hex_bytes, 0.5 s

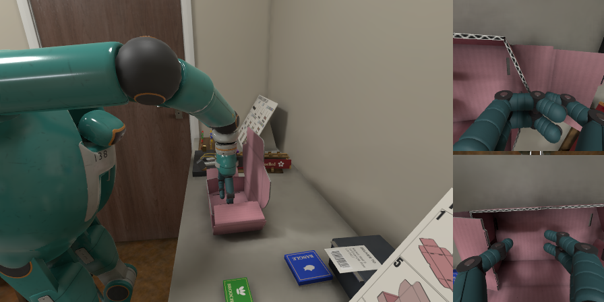R -4 365 605, 0 100 -3, -15 3 99, 50, tips 0 -34 145, 12 33 147, -12 32 146. L -11 400 768, 1 98 18, -13 -17 98, 0, tips 0 31 129, 12 24 90, -12 23 89. Base. Camera 425, -1 33 94, 100 2 0

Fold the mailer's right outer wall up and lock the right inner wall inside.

77760F6E2AF67F68039A980080080080080080080080080080378C7E4800800800FFF800800800800800800800800800800800800
